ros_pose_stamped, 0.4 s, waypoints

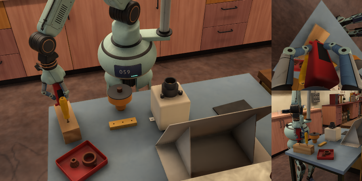R 378 -291 152, -3 5 -100, -38 92 6, 38, tips 0 -22 144, 26 14 146, -25 13 146. Base. Camera 1325 11 886, -79 2 -61, 4 100 -3
pose: {position: {x: 0.3784, y: -0.2906, z: 0.1517}, orientation: {x: 0.192, y: -0.981, z: -0.026, w: 0.008}}
gripper: {position: 0.0375}
thumb: {thumb_x: 0.0000, thumb_y: -0.0222, thumb_z: 0.1440}
index: {index_x: 0.0260, index_y: 0.0144, index_z: 0.1459}
middle: {middle_x: -0.0253, middle_y: 0.0129, middle_z: 0.1456}
base: {forward: 0.0000, left: 0.0000, turn_left: 0.000}

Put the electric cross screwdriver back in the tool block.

pose: {position: {x: 0.3784, y: -0.2908, z: 0.1504}, orientation: {x: 0.192, y: -0.981, z: -0.027, w: 0.007}}
gripper: {position: 0.0325}
thumb: {thumb_x: 0.0000, thumb_y: -0.0233, thumb_z: 0.1446}
index: {index_x: 0.0265, index_y: 0.0150, index_z: 0.1460}
middle: {middle_x: -0.0258, middle_y: 0.0134, middle_z: 0.1456}
base: {forward: -0.0005, left: -0.0003, turn_left: 0.000}
